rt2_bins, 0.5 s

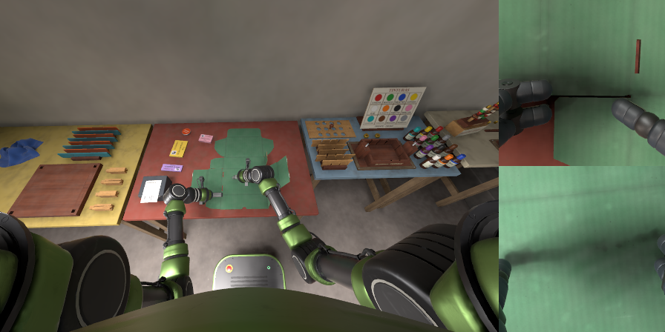R 554 -1 29, 42 -5 -91, -2 -100 4, 126, tips 0 -75 146, 12 74 146, -12 74 146. L 464 190 13, 38 -13 -92, -5 -99 11, 47, tips 0 33 130, 12 -31 130, -12 -32 130. Base. Camera 101 -1 881, 52 -1 -85, -2 -100 0

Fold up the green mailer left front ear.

0 127 128 112 128 128 128 0 128 128 128 128 128 128 128 128 128 127 119 126 123 128 127 159 128 128 128 128 128 128 128 128 128 128 128 128
